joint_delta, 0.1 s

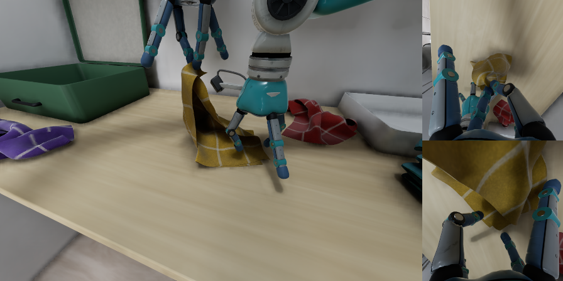R joints 88 35 -89 100 -92 74 -23, 418 -74 840, 0 0 -100, 27 -96 0, 46, tips 0 -30 123, 95 0 110, 0 30 123, -92 0 112. L joints 101 33 -80 85 -77 86 118, 469 46 985, 0 0 -100, 70 71 0, 0, tips 0 3 124, 85 0 118, 0 -7 127, -83 0 119. Torso joints 405. Base. Head 2 34. Camera 166 3 1015, 83 3 -56, 4 -100 0

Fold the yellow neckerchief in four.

R490492492494484491516499i502500498m500500500r496500496 Lt500469475i500500500m500545457r498500498
